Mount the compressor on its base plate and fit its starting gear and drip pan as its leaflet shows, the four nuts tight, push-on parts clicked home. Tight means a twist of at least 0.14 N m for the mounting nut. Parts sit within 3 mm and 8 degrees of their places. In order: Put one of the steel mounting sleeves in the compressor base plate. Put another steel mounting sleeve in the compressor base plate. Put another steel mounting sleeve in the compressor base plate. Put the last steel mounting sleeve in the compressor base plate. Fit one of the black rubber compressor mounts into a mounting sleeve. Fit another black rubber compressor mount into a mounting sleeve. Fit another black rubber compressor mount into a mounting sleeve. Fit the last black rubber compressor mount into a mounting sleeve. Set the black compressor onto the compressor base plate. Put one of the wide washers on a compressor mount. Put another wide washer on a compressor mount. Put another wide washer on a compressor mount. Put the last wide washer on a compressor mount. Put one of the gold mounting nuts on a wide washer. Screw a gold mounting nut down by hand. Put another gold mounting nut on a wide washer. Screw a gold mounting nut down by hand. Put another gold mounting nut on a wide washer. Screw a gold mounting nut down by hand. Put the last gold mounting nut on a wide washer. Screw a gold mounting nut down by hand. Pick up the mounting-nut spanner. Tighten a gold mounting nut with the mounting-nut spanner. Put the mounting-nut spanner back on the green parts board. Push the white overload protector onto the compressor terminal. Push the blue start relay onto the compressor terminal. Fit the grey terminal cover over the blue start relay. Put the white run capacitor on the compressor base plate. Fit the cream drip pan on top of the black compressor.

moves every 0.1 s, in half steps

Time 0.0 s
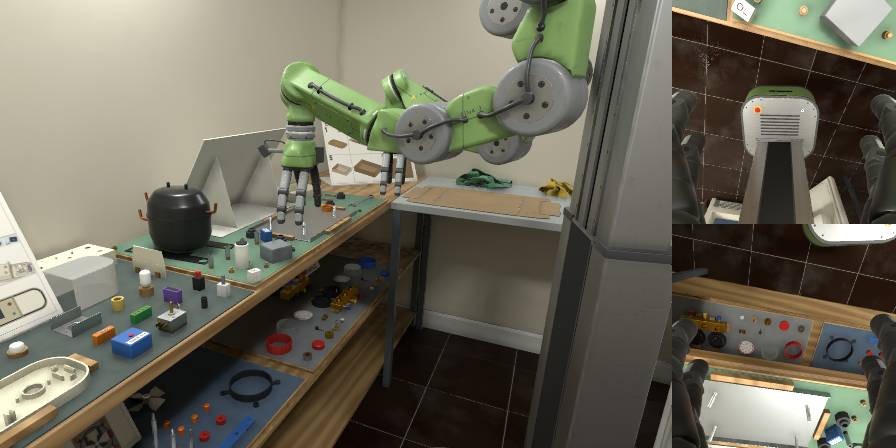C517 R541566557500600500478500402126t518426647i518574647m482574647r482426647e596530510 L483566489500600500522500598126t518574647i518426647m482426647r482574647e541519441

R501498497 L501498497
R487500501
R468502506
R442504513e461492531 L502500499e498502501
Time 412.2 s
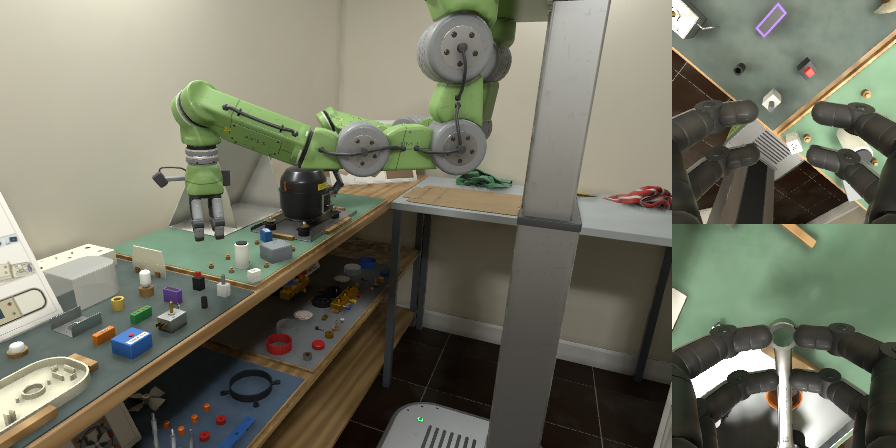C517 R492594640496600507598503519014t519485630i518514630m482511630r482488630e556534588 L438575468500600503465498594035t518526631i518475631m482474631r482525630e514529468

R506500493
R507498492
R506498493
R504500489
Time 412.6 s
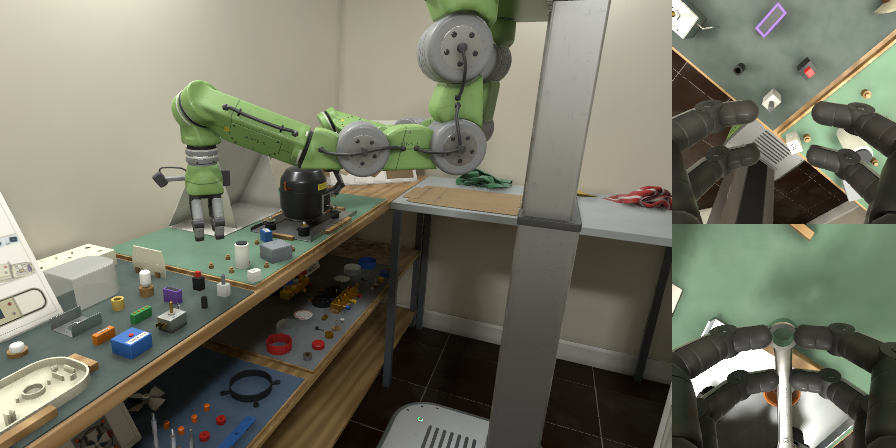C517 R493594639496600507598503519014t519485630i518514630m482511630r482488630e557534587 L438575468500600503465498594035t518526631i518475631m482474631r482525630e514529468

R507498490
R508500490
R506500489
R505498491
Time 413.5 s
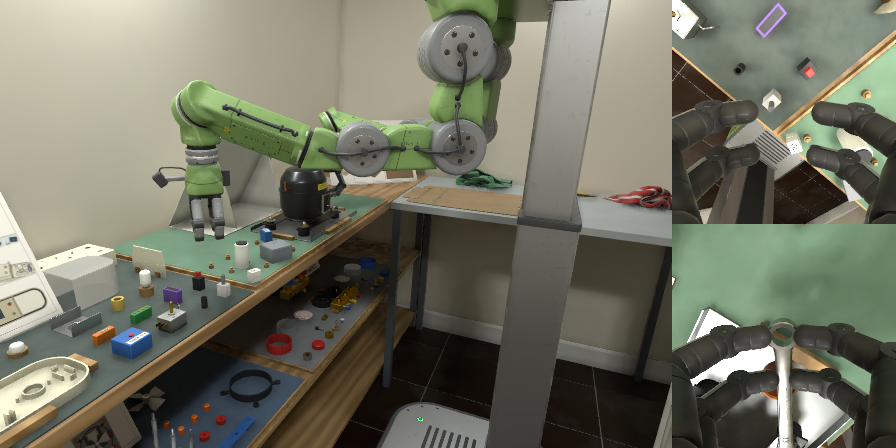C517 R495594637496600507599503515014t519485630i518514630m482511630r482488630e559536585 L438576468500600503465498594035t518526631i518475631m482474631r482525630e514529468

R545500502500536500500
R546500499500538500500
R544500496500538500500
R545500493500536500500
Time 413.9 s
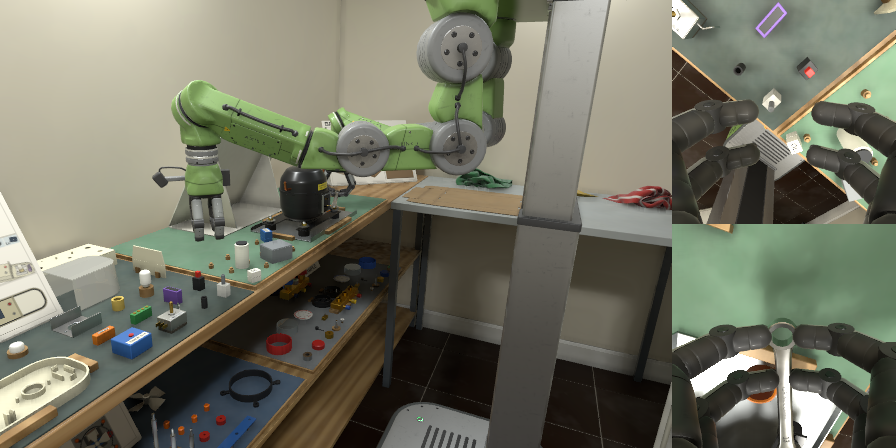C517 R504594637497600508599503488014t519485630i518514630m482511630r482488630e565538583 L438575468500600503465498594035t518526631i518475631m482474631r482525630e514529468

R546500490499536498500
R544500487499536498500
R543500483500536500500
R542500481500538500500e524504480
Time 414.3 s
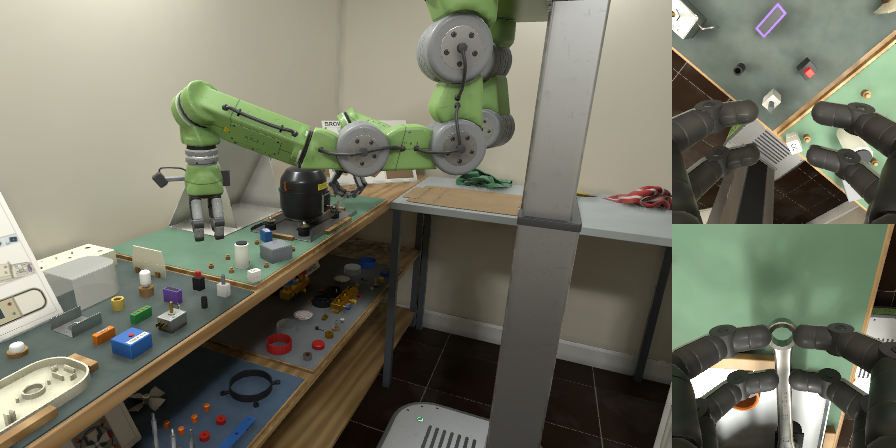C517 R513594635500600508593504462014t519485630i518514630m482511630r482488630e571541579 L438576468500600503465498594035t518526631i518475631m482474631r482525630e514529468

R541500479499538498500e522502481
R536500477499534498500e520502482 Le498500501
R524500485500520500500
R512500492500508500500
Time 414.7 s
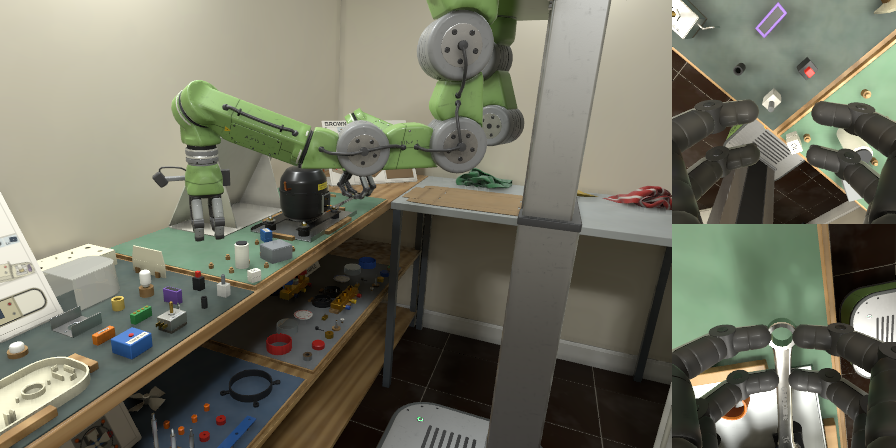C517 R520594631501600508582503443014t519484630i518514630m482511630r482488630e576541575 L438575468500600503465498594035t518526631i518475631m482474631r482525630e514529468

hold
Rt499510494i501484490m501487493r501515492
R502500499500498500500
R496500506500492500500
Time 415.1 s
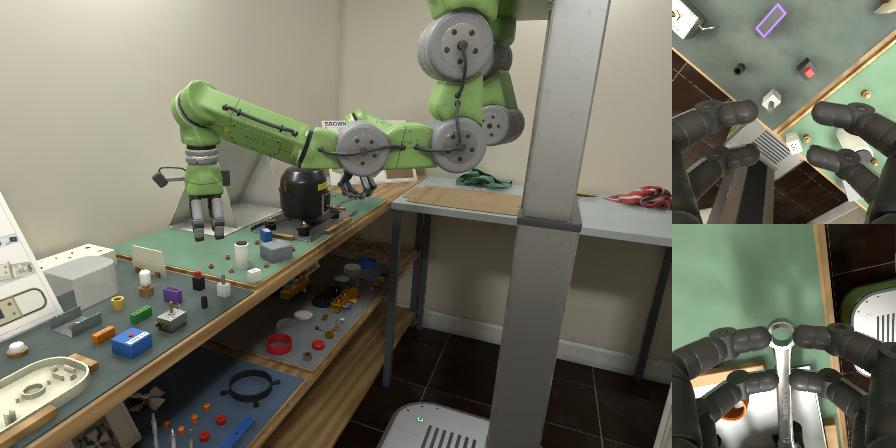C517 R520594631502600508582503442014t518484630i518514630m482511630r482488630e576541575 L438575468500600503465498594035t518526631i518475631m482474631r482525630e514529468

R493498514500486500500
R497496523500488500500
R505494531
R508494523
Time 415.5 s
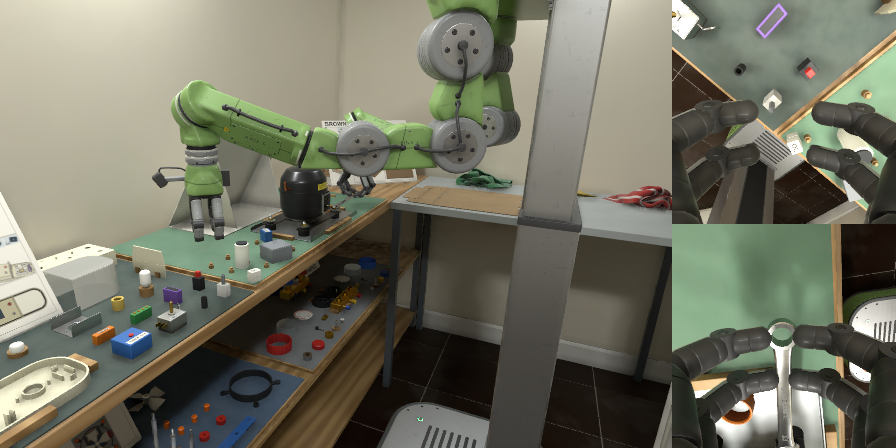C517 R519593636501600507585503447014t518485630i518514630m482511630r482488630e574540578 L438576468500600503465497594035t518526631i518475631m482474631r482525630e514529468

R504496509i501484490m501486492r501515491
hold
hold
hold
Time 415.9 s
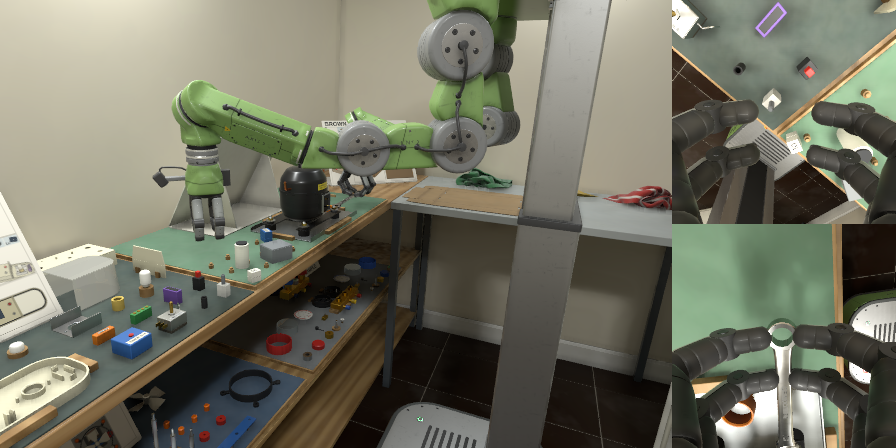C517 R520593636501600508585503448014t518485630i518514630m482511630r482488630e574540578 L438575468500600503465498594035t518526631i518475631m482474631r482525630e514529468

hold
R501484502
R494470507
R471472518500502500500
